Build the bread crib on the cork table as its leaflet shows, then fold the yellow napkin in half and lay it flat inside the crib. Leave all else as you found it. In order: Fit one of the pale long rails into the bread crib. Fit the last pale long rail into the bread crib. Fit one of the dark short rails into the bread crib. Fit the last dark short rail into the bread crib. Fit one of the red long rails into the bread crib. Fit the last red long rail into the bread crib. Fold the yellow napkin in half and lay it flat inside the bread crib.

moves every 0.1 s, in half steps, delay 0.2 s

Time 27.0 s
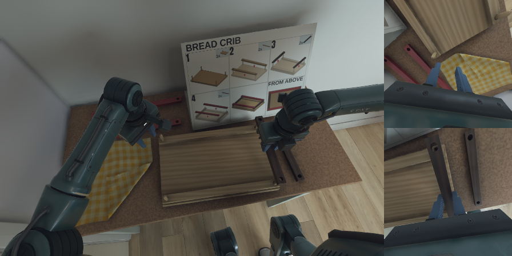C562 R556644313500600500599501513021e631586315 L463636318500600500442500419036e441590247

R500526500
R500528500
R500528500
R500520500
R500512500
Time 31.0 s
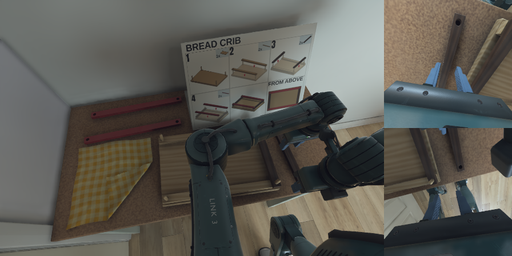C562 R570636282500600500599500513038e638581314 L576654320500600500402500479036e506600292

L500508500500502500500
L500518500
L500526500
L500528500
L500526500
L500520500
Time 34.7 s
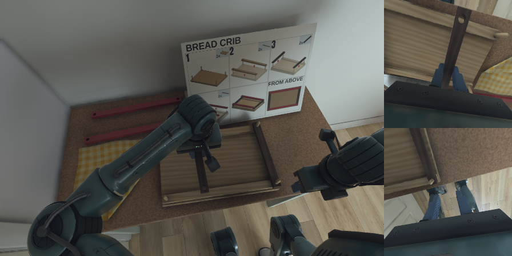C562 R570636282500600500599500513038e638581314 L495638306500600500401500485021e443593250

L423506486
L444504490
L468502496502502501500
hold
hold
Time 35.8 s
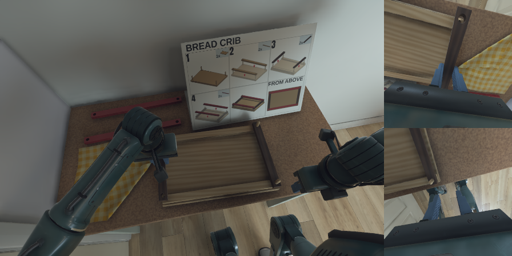C562 R571636282500600500599500513038e638581314 L474640302499600500401499486021e438592237

L500512500
L498512499
L500514500e500498500
L500516500e500498500
L500518500e500500500
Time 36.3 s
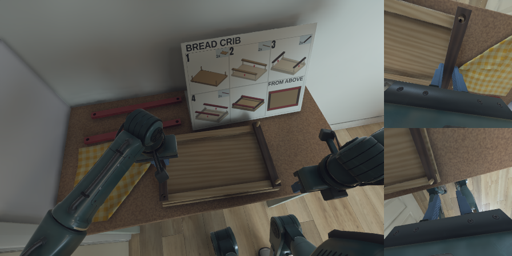C562 R571636282500600500599500513038e638581314 L473643302499600500401499486021e438592237

L500524500
L500526500
L500528500
L500524500
L500516500
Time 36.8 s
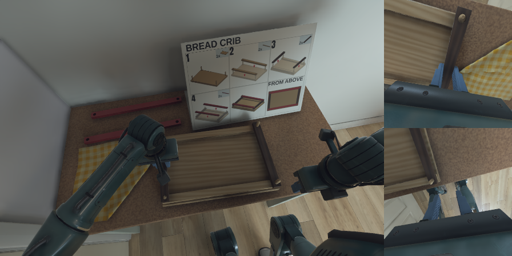C562 R571636282500600500599500513038e638581314 L474650302499600500401499486021e438594237

L500508500
L500504500
hold
hold
L500502500500500500514
hold
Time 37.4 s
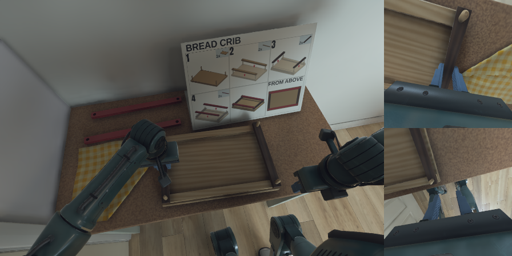C562 R571636282500600500599500513038e638581314 L473653302499600500401499487021e438594236

hold
hold
L500490500
L499474502
L494458505500498500497
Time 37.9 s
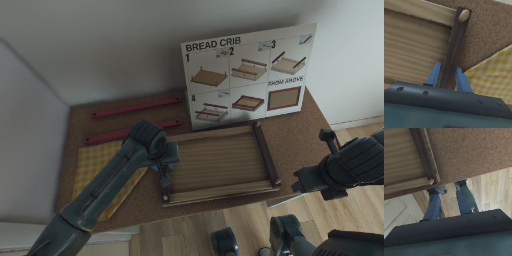C562 R571636282500600500599500513038e638581314 L473652302499600500401499487035e438594236

L486448515499494502500
L481450521499484502500
L483468522500472500500
L483482519500464500500
L481488521500462500500
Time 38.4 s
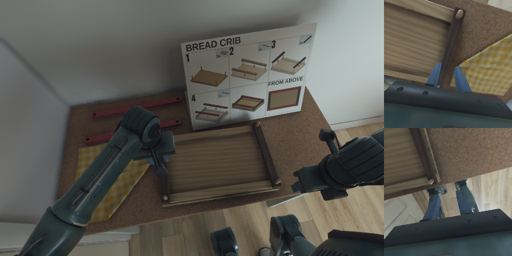C562 R571636282500600500599500513038e638581314 L470641306499600500403499474032e438591239

L479490524500462500500
L477494527500462500500
L477496527500464500500
L475498529500464500500
L474498528502462501500
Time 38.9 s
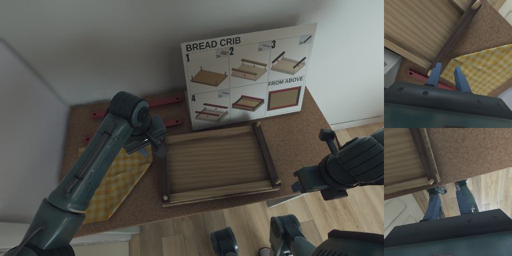C562 R571636282500600500599500513038e638581314 L465638312500600499417499445032e440591243

L474498528502462501500
L475498529500464500500e509496522
L475500529499464502500e509490522
L475500529500464503500e510498523
L475500529502462501500e510502523
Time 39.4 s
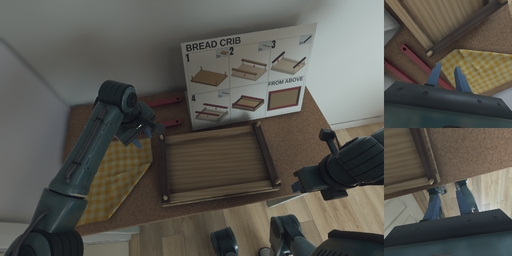C562 R571636282500600500599500513038e638581314 L457638321500600499444499417032e442591248

L477502527500462500500e509500517
L474502528500464500500
L475502529500464500500
L477504527502462501500
L477506527502462501500
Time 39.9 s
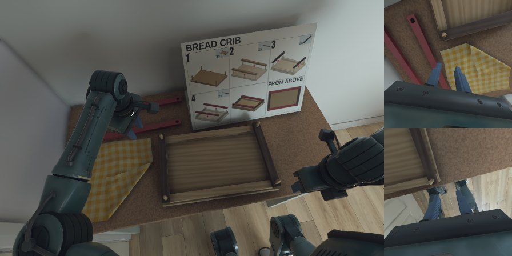C562 R571636282500600500599500513038e638581314 L450638328500600499476499403032e445591254

L479508524500464500500
L480512523500464500500
L483516519500462503500
L483528519500470503500
L481546521500482500500
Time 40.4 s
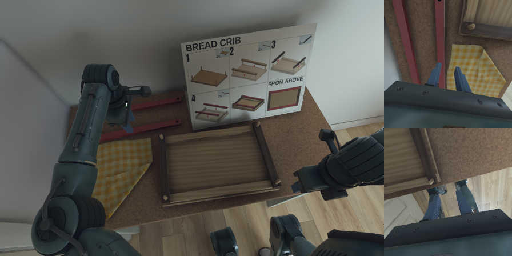C562 R571636282500600500599500513038e638581314 L445641334500600499509499400032e449592260

L485556516500492500500
L491550508
L498534503
hold
hold
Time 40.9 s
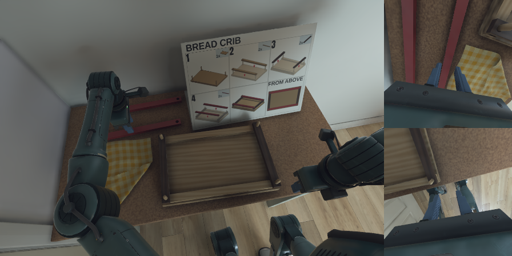C562 R571636282500600500599500513038e638581314 L442653338499600499521499402032e452597264

hold
R507500510 L498510499
R516500522 L498520499
R525500537 L500526500
R535500550 L502528501
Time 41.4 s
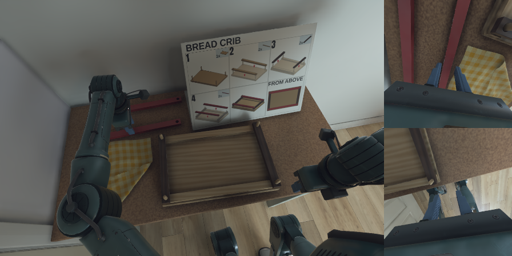C562 R572636283500600500599500513038e641582314 L442655338499600499521499402032e453598264

R540500556 L500524500
R539500555 L500520500500500500468e502498501
R528500542 Le501498498
R518500526 L500502500
R507500513
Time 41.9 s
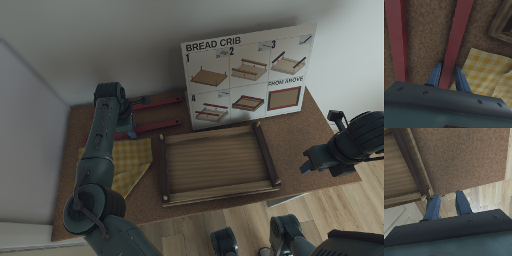C562 R581636297499600500599501513038e656583309 L442661338499600499521499402024e453599265

R502500504
hold
L498498499
L498486499
R500500500 L500466500
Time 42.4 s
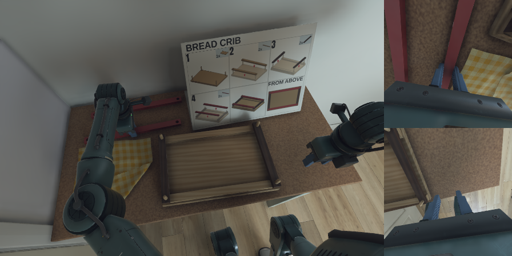C562 R583636299500600500599500513038e657583309 L442661338499600499521499402021e453599265

L506438499
L513416493
L533414477
L552426462e471474462
L569450450500502497500e470484457
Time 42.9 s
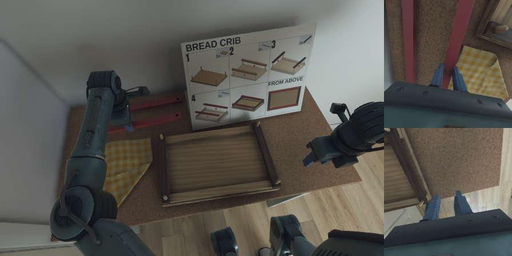C562 R583636299500600500599500513038e657583309 L445644336499600499521500402021e450593261

L581472441500504497500e473494457
L586490437e480500464
L589496437498502499500
L591498437498502499500
L591500437498504499500
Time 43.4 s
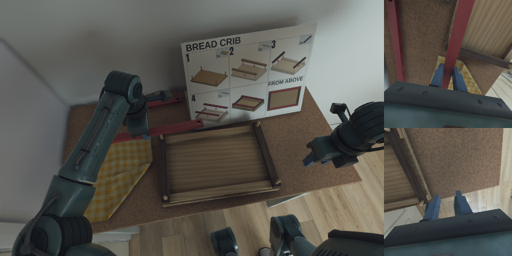C562 R583636299500600500599500513038e657582309 L466636321499600500519500402021e443591250

L589504437
L589506437498502499500
L589506437498502499500
L587508439500502497500
L589510437500504497500e508504516
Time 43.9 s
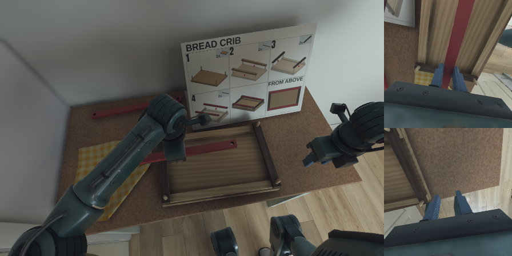C562 R583636299500600500599500513038e657583309 L490637304499600500517500401021e442593248

L589510437e515502529
L582510442498502499500
L576510447498502499500
L557506458
L538504474500502500500
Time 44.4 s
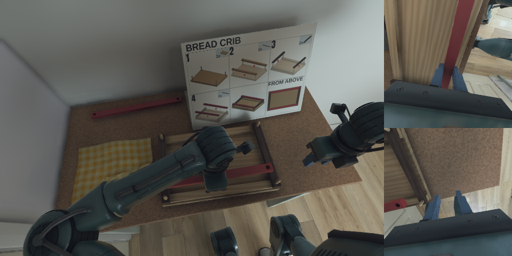C562 R583636299500600500599500513038e657583309 L513640288499600501514501401021e446595255

L520502487
hold
L500500500498500499500
hold
hold
